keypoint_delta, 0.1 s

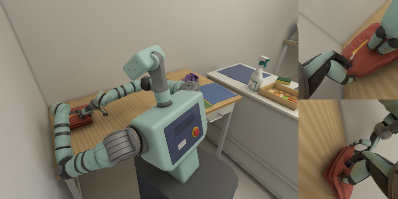R -422 671 862, -31 81 50, -89 -8 -44, 33, tips 13 17 104, 18 63 105, 4 62 105. L -529 672 801, -6 99 8, 65 10 -75, 28, tips 13 -18 105, 18 -59 106, 3 -60 105. Base. Camera 1523, -2 55 84, 100 4 0

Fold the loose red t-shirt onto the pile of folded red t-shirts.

R501499501504501502496500498t500497500i500502500m499502500 L501499498506501494494499508t500502500i499492499m500498500 B500500500
